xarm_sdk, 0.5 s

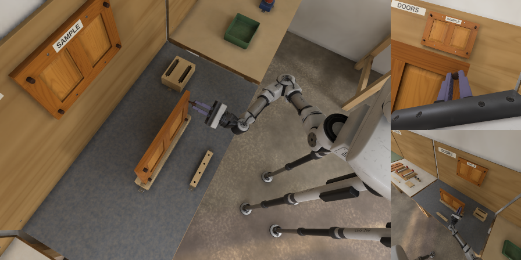R 745 208 252, 90 34 29, 16 -85 50, 14. Base. Camera 518 635 1143, 16 -35 -92, -78 -62 9
arm.set_servo_cartesian([744.8, 207.8, 252.5, 60.1, -54.7, 135.8])
arm.set_gripper_position(105)
base.move(0.0, 0.0, 0.0)

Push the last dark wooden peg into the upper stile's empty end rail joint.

arm.set_servo_cartesian([760.8, 209.9, 252.7, 60.0, -54.7, 135.4])
arm.set_gripper_position(0)
base.move(0.2, 0.0, 0.0)
